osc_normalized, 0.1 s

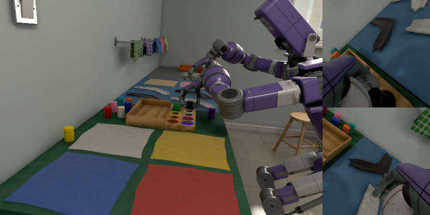R 580 -240 143, 0 0 -100, 99 10 0, 50, tips 15 14 124, 21 79 126, 4 79 125, -12 80 122. L 583 -36 48, 0 0 -100, -98 20 0, 50, tips 15 -14 124, 21 -79 125, 4 -79 125, -12 -80 122. Base. Camera 420 1154 385, 25 -92 -29, -96 -27 6

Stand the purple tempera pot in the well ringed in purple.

[0.000, 0.000, 0.000, 0.000, 0.000, 0.000, -0.03, 0.000, 0.000, 0.000, 0.000, 0.000, 0.000, 0.000, 0.000, 0.000, 0.000, 0.000, 0.000, 0.000, 0.001, 0.061, 0.000, 0.000, 0.000, -0.03, 0.000, 0.000, 0.000, 0.000, 0.000, 0.000, 0.000, 0.000, 0.000, 0.000, 0.000, 0.000, 0.000, 0.000, 0.000]
